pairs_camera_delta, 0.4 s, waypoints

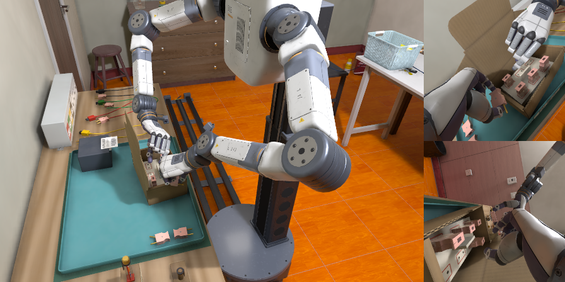R -191 64 1072, -17 97 -16, 78 3 -62, 22, tips 15 21 124, 15 73 125, 6 43 74, -10 40 66, -22 39 59. L -123 119 991, -12 67 73, 99 16 2, 20, tips 15 -23 124, 15 -72 125, 6 -45 63, -10 -42 56, -22 -42 51. Base. Camera 792, 1 -81 -59

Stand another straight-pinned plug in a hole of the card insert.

R: position x=+1 y=-46 z=+29 rotation rx=-16.1 ry=-17.5 rz=-8.3 grip=+1 thumb thumb_x=+0 thumb_y=+0 thumb_z=+0 index index_x=+0 index_y=+0 index_z=+0 middle middle_x=+0 middle_y=+0 middle_z=+0 ring ring_x=+0 ring_y=+0 ring_z=-1 little little_x=+0 little_y=+0 little_z=-1 | L: position x=-15 y=-53 z=+39 rotation rx=+6.6 ry=+15.8 rz=+20.1 grip=-15 thumb thumb_x=+1 thumb_y=-16 thumb_z=-4 index index_x=+2 index_y=+15 index_z=-4 middle middle_x=+0 middle_y=+1 middle_z=+0 ring ring_x=+0 ring_y=+0 ring_z=+0 little little_x=+0 little_y=+0 little_z=+0 | base forward=+0 left=+0 turn_left=+0.0
